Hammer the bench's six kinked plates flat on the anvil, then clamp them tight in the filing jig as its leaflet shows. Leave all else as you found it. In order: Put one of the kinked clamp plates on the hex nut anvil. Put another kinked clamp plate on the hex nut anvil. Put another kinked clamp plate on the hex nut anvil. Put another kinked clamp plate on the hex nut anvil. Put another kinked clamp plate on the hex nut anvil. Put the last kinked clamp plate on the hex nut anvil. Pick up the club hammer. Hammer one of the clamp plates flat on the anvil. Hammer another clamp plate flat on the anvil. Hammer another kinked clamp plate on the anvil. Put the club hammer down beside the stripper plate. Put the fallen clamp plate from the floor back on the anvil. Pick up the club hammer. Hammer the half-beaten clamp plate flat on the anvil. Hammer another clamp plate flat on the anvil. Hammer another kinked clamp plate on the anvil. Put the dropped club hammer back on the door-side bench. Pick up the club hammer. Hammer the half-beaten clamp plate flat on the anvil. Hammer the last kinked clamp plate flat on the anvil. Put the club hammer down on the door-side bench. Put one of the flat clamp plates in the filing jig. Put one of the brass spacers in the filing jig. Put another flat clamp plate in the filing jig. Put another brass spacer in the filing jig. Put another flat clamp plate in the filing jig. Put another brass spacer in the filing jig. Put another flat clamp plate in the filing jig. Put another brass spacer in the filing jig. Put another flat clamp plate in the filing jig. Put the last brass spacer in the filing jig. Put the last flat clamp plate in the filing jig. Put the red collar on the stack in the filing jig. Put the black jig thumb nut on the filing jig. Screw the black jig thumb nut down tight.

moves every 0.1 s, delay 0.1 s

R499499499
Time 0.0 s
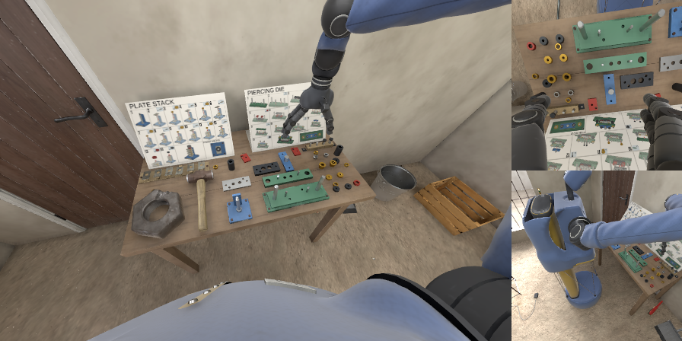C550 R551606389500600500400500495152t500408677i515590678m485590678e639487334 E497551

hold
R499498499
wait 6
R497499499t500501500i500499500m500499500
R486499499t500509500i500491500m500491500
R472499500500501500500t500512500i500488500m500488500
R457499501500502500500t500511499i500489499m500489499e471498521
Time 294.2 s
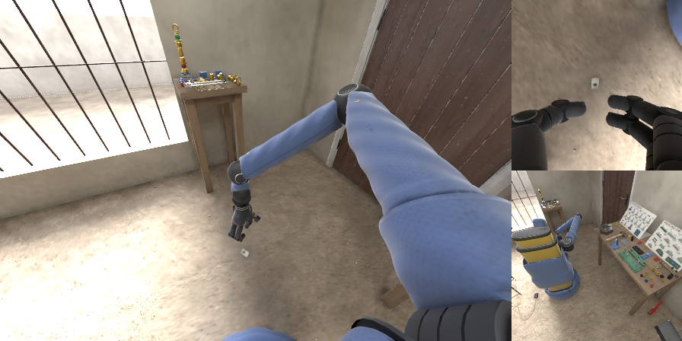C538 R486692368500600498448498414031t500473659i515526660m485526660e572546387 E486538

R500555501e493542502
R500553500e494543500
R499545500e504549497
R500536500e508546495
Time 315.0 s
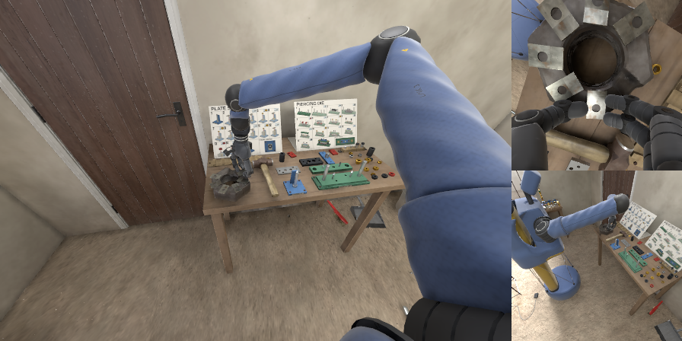C538 R484630412499600501447498585026t500474659i515522660m485522661e582508377 E486538

Rt500497500i500504500m500505500
Rt500499500
hold
hold
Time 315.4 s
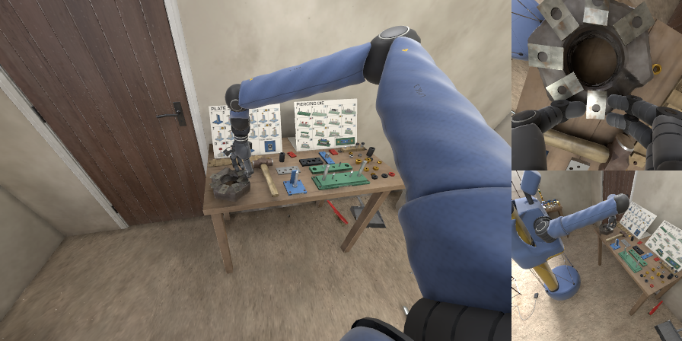C538 R484630413499600501447498585032t500472659i515526661m485527661e582508377 E486538

Rm500500499
R500495498
R500481498
R499466499
R498458499e501479492
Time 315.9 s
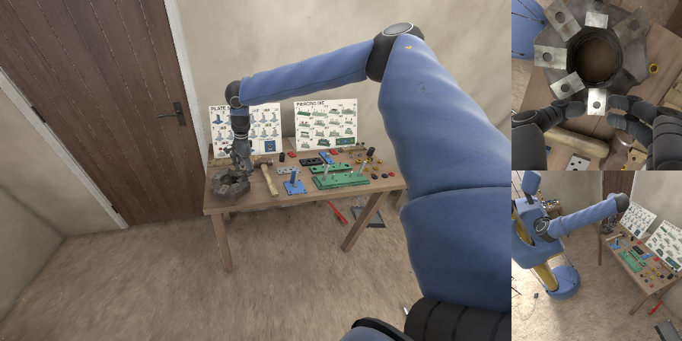C538 R484623412499600502447498585031t500472659i515526661m485526660e583505375 E486538

R499460498e500479492
R499474498e499488495
Re499498499
hold
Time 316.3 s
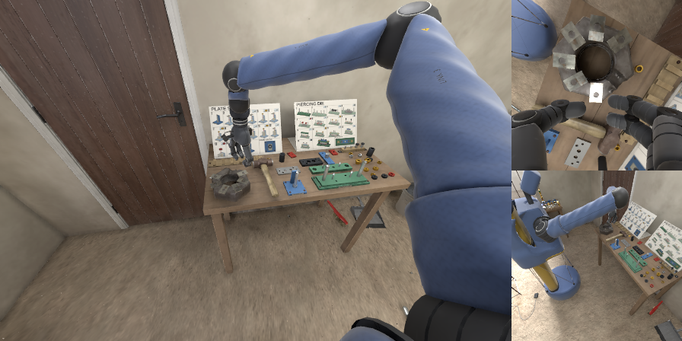C538 R484612412499600502447498585031t500472659i515526661m485526660e583499373 E486538

hold
Rm500500501
Rt500493507i500508506m500507507
Rt500475518i500527517m500527518
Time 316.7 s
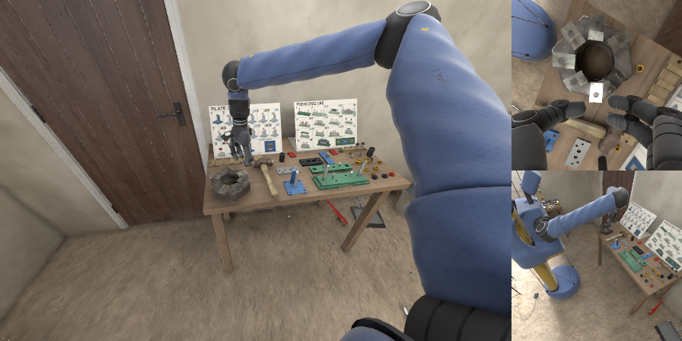C538 R484612412499600501447498585034t500471660i515527662m485528662e583499373 E486538

Rt500457519i500550518m500549518
Rt500450511i500554510m500554510
Rm500537501
Rt500478497i500518497m500518497
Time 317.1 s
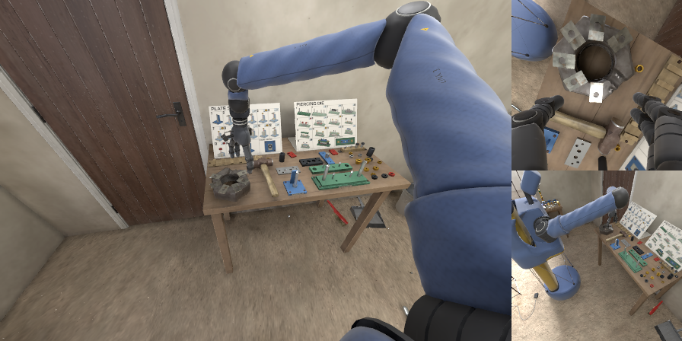C538 R484612412499600501447498585149t500415679i515587679m485588679e583499373 E486538

Rt500490497
Ri500502499
R501499500500499500500t500503499i500495500m500496500
R509499506501491498500t500512500i500487500m500487500
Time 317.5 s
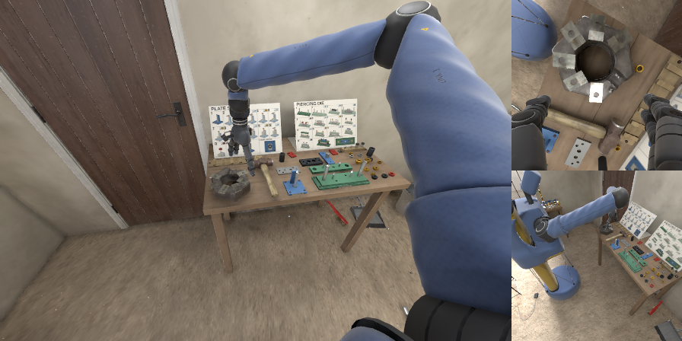C538 R485612412499600501447498585152t500410677i515589678m485589678e583499373 E486538

R517500512503481496500t500512500i500487500
R521500515505474496500t500510500i500488500m500489500e504492495
R522499515505471496500t500507500i500488500m500489500e506490494
R521499513506470495500t500506500i500488500m500488500e508491494
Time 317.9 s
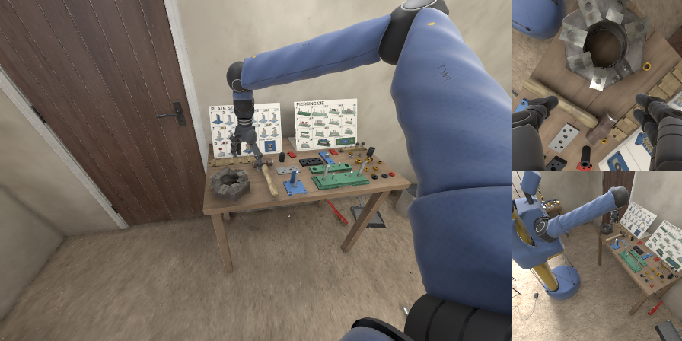C538 R494613419503600508418498557123t500425677i515570678m485571678e585495370 E486538

R519500512507469496500t500506500i500488500m500489500e511493494
R517500511507469497500t500506500i500488500m500488500
R517499511507470498500t500507500i500488500m500488500
R518500510507470498500t500508500i500488500m500488500
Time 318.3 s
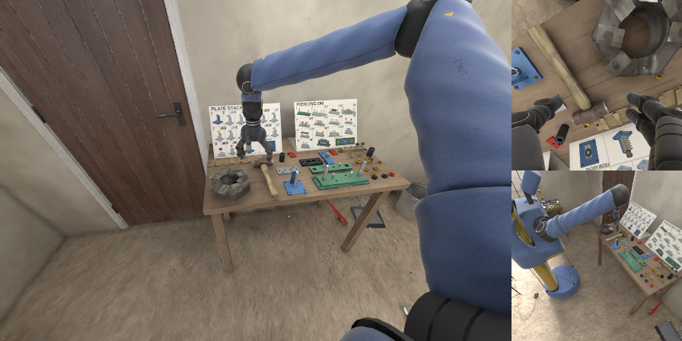C538 R501614424502598517402498521104t500431677i515557678m485559678e592492367 E486538

R517499510508469499500t500509500i500488500m500488500e528500490
R516500510508469500500t500509499i500488500m500488500e533503489
R516499510508470501500t500510499i500488500m500488500e542516491
R517500510507469502500t500510500i500495500m500489500e549528492
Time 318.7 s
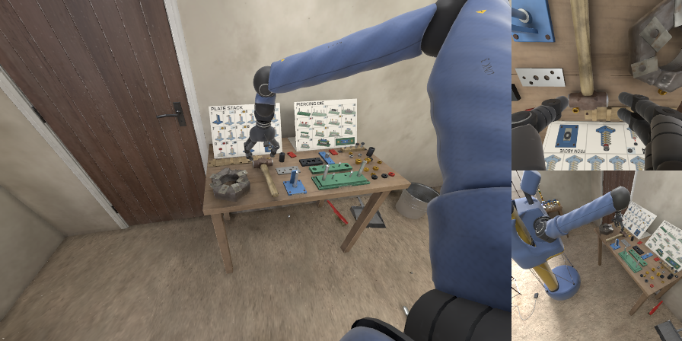C538 R508614429493596527403499477078t500443676i515543678m485545678e606494363 E486538

R518500510507469503500t500510500i500495500m500495500e548528489
R517500510507469503500t500512500i500497500m500496500e546522485
R517499510507469504500t500512500e542520484
R516499511506469505500t500503500i500497500m500496500e543530486
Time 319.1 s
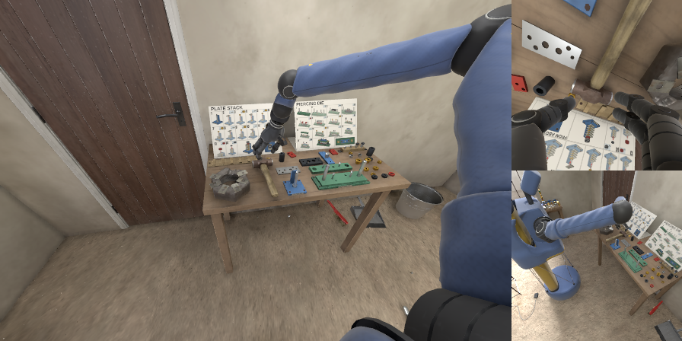C538 R514615434477593528423500437059t500456677i515538678m485538678e624502357 E486538

R517500512505469506500t500510498i500490498m500490498e542537487
R519501513504470506500t500503500i500498500m500498500
R519500513504470506500t500512498i500494499m500494499
R518498513504469507500t500499501i500505501m500505501
